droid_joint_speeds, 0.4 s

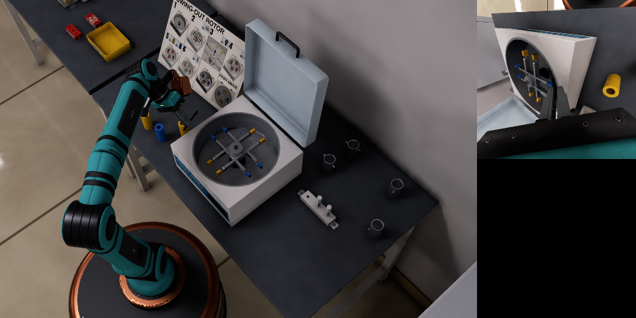R joints -37 -16 116 -36 95 23, 441 124 195, 17 -60 -78, -21 75 -62, 5. Base. Camera -119 -803 1709, 33 39 -86, 71 -70 -5

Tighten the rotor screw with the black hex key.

[-0.23, 0.26, -0.22, 0.59, -0.12, 0.51, 1.00, 0.000, 0.000, 0.000]
